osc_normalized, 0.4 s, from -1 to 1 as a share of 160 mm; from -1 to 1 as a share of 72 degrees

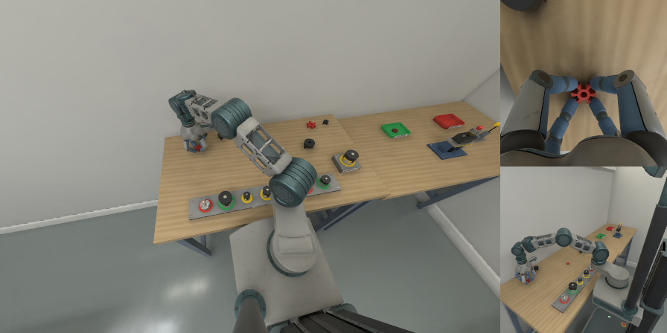R 629 292 17, 0 0 -100, -67 74 0, 34, tips 0 -27 156, 27 0 156, 0 27 157, -27 0 156. Base. Head -12 56. Camera 9 148 686, 55 -12 -83, -21 -98 0

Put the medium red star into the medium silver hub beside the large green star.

[-0.006, 0.000, 0.041, -0.003, 0.001, -0.004, 0.76, 0.000, 0.000, 0.000, 0.008, 0.000, 0.004, 0.000, 0.000, 0.000, 0.000, 0.000, 0.000, 0.000, 0.000, 0.000, 0.000, 0.000]
